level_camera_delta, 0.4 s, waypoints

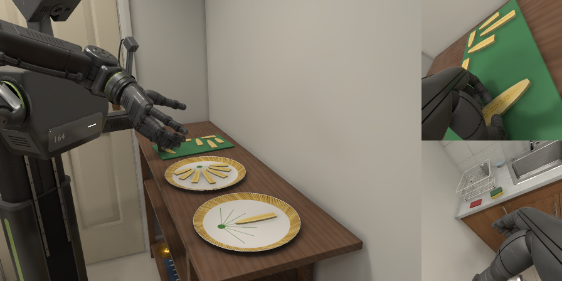R -60 173 619, 89 43 17, 6 25 -97, 81, tips 13 -10 103, 18 89 104, 3 90 105, -11 90 102, -24 88 86. L -214 548 1438, 0 100 0, -69 0 -72, 11, tips 14 -22 91, 15 -54 92, 5 -37 59, -8 -34 53, -18 -33 48. Base. Camera 1379, -1 33 94, 100 3 0

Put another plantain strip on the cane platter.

R500500500 L500482500500500500489t500496499i500506498m500500497r500500497l501500497 B500500500
